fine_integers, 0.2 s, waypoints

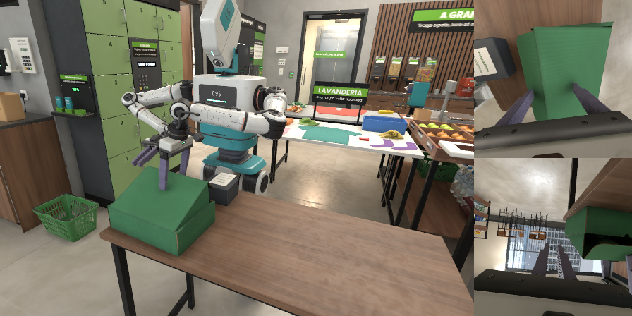R 468 -184 139, 95 17 -26, -16 99 5, 20. L 525 69 151, 3 -18 -98, 99 11 1, 102. Base. Camera 1123 663 558, -81 -46 -36, -50 87 2
46799,-18353,13888,-1109,18283,1618,1984,52471,6880,15109,19921,22306,-1762,10190,0,0,0

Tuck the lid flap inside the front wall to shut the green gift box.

46835,-18334,13848,-1108,18287,1617,1984,52640,6946,14808,19811,22108,-1354,10165,15,-1,5
